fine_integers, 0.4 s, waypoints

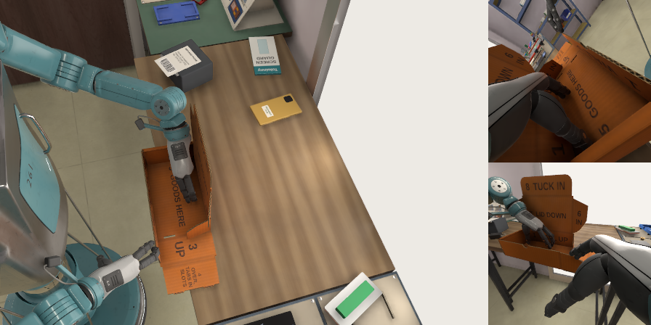R 252 -123 869, 14 67 -73, 99 -7 13, 96, tips 15 -12 123, 21 105 125, 5 107 125. L 428 55 815, 14 -3 -99, 4 100 -2, 96, tips 14 10 124, 21 -101 126, 5 -101 125. Base. Camera 330 -554 1883, 21 49 -84, 95 -29 6
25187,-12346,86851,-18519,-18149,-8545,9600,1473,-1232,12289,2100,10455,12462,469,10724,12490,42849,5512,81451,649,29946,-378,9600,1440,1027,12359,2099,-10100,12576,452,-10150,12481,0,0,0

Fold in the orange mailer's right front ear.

26213,-11833,82273,-18498,-17583,-8831,9600,1434,-1247,12337,2123,10586,12437,305,10363,12586,42815,5855,80279,646,30058,-222,8239,1514,525,12449,2106,-9982,12648,377,-10025,12549,-42,48,4
